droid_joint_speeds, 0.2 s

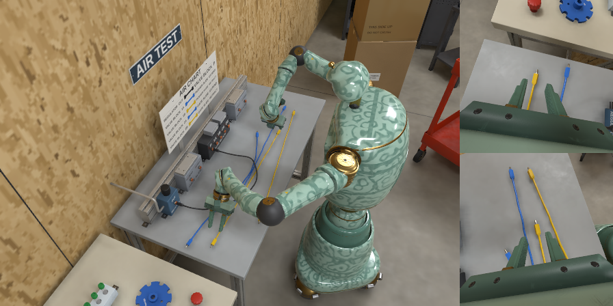R joints 115 20 -125 108 130 -107 32, 421 -192 81, -5 -50 -87, -99 12 -1, 36. L joints 105 60 -115 101 101 -112 -13, 487 454 81, 4 54 -84, 100 -8 0, 36. Torso joints 309. Base. Camera 75 1181 1358, 28 -63 -72, -93 -35 -6

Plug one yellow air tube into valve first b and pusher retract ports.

[-0.16, 0.14, -0.07, 0.07, -0.27, 0.09, -0.01, 0.67, -0.20, 0.05, 0.03, -0.16, -0.27, 0.26, -0.22, 0.67, 0.000, 0.000, 0.000, 0.00]
